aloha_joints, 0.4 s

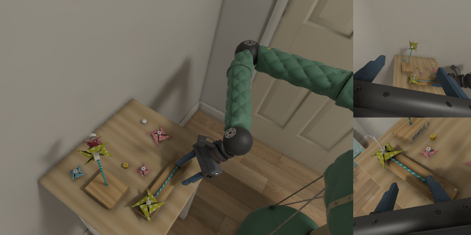R joints 78 29 -87 127 -144 74 68, 658 115 64, 61 41 -67, 56 -83 0, 62. L joints 23 37 32 144 -108 88 8, 549 407 342, 88 -43 -19, -44 -90 -1, 110. Torso joints 545. Camera 623 473 782, 14 -61 -78, -94 -32 8
[0.409, 0.651, 0.561, 2.508, -1.890, 1.535, 0.141, 1.00, 1.367, 0.506, -1.512, 2.220, -2.508, 1.287, 1.194, 0.56, 0.545]

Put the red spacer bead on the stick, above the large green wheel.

[0.406, 0.649, 0.563, 2.507, -1.890, 1.534, 0.137, 1.00, 1.365, 0.715, -1.508, 2.343, -2.445, 1.223, 1.120, 0.56, 0.545]
